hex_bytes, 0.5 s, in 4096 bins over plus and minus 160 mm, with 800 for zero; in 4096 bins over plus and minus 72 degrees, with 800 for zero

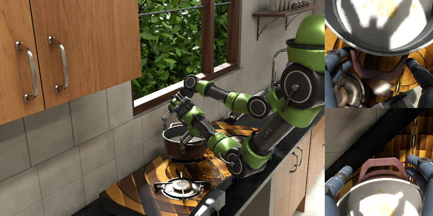R 42 660 1695, -8 96 25, 95 0 32, 95, tips 0 -56 145, 12 56 146, -12 56 146. L 118 676 1469, -11 94 33, 95 0 32, 95, tips 0 57 146, 12 -56 146, -12 -55 146. Base. Camera 1638, -1 32 95, 100 4 0

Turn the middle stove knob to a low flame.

7C28414C28228417DD7258008B38038007587FF80074F7FF89178547F8198007A66C28007637FC80089B7FF8008AB801800800800
